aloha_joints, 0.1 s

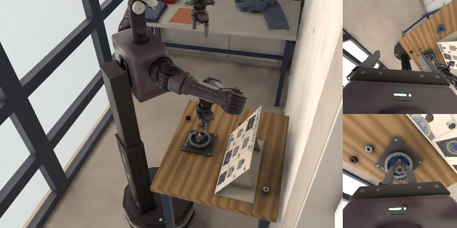R joints 78 60 -114 132 -68 -27 162, 272 -207 139, 0 0 -100, -6 -100 0, 32. L joints 144 26 -129 98 -75 45 151, 484 162 481, 0 0 -100, 0 -100 0, 110. Torso joints 913. Base. Camera -434 -1274 1428, 31 66 -68, 87 -49 -7
[2.518, 0.459, -2.247, 1.704, -1.312, 0.789, 2.627, 1.00, 1.364, 1.042, -1.983, 2.311, -1.182, -0.473, 2.827, 0.29, 0.913, 0.000, 0.000, 0.000]

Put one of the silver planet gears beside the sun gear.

[2.517, 0.460, -2.247, 1.706, -1.310, 0.786, 2.629, 1.00, 1.347, 1.037, -2.003, 2.287, -1.146, -0.492, 2.797, 0.20, 0.914, 0.000, 0.000, 0.000]
